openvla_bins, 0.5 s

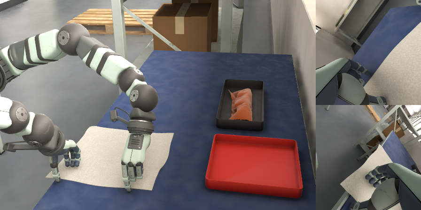R -242 168 1046, 5 89 44, 22 -44 87, 54, tips 13 5 104, 17 72 105, 3 71 105, -10 71 102. L -61 183 997, 5 90 44, 23 -44 87, 36, tips 13 -6 104, 12 -72 105, 5 -36 62, -8 -34 55. Base. Camera 606, -4 -90 -43

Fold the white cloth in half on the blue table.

129 126 131 128 128 128 100 128 130 128 128 126 128 128 126 128 128 122 128 129 127 131 128 128 128 56 128 127 128 128 127 128 128 128 128 128 128 128 128 128 128
